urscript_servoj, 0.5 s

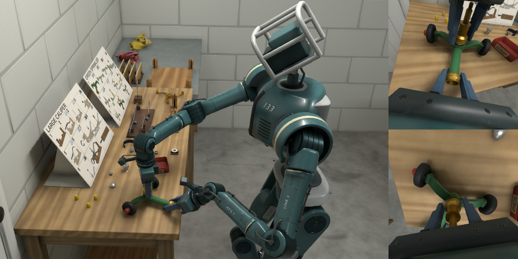R joints 67 3 -70 59 61 -94 -135, 540 -5 60, 0 -1 -100, 11 -99 1, 46. L joints 21 35 -58 115 4 -48 -139, 456 48 24, 70 -43 -57, -52 -85 0, 31. Torso joints 438. Base. Camera 540 1347 1111, -11 -86 -51, -99 12 1
servoj([1.1717, 0.0513, -1.2131, 1.0329, 1.0580, -1.6408, -2.3607]) # right
rq_move(149) # right
servoj([0.3693, 0.6172, -1.0085, 2.0158, 0.0680, -0.8456, -2.4259]) # left
rq_move(183) # left
set_torso([0.438])
set_base([0.000, 0.000, 0.0000])

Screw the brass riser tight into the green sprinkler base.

servoj([1.1716, 0.0499, -1.2130, 1.0320, 1.0578, -1.6406, -2.3644]) # right
rq_move(198) # right
servoj([0.3688, 0.6186, -1.0087, 2.0179, 0.0687, -0.8468, -2.4260]) # left
rq_move(208) # left
set_base([0.000, 0.000, 0.0002])
